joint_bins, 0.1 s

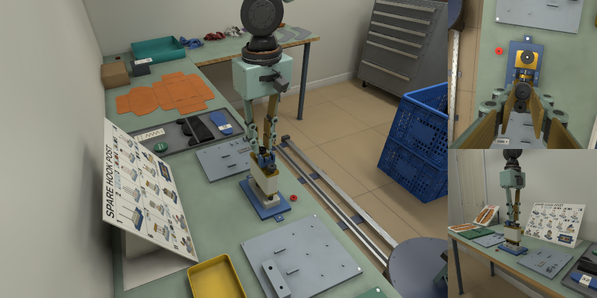R joints 27 37 100 0 43 -118, 721 -359 194, 0 0 -100, 100 1 0, 27. Torso joints 152. Base. Camera 998 182 647, -23 -76 -61, -93 35 -8

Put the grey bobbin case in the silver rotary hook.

128 129 128 128 127 128 31 128 128 128 128
